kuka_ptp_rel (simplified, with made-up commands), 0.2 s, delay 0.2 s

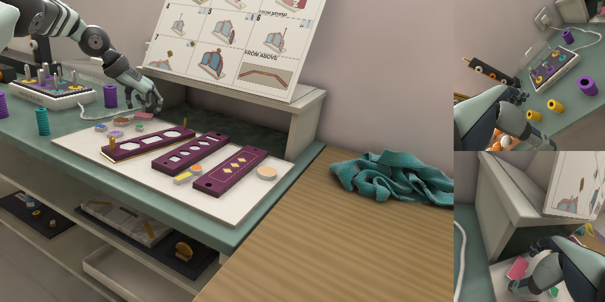R joints 116 -2 37 50 72 -16 34, 671 -202 805, 24 10 -96, 32 -95 -1, 57, tips 13 5 104, 20 74 106, 5 74 105, -8 34 56. L joints 170 -16 -27 116 -32 -20 3, 485 243 931, 0 0 -100, -100 0 0, 81, tips 13 10 103, 18 -89 104, 3 -89 105, -11 -90 102. Torso joints 512. Base. Camera -48 -674 1096, 86 27 -43, 34 -94 9

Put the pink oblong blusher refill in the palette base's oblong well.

R: PTP_REL {A1 -0.21, A2 -0.32, A3 -0.24, A4 -0.76, A5 0.14, A6 -0.45, A7 -0.28}
R: GRIP(57.5)
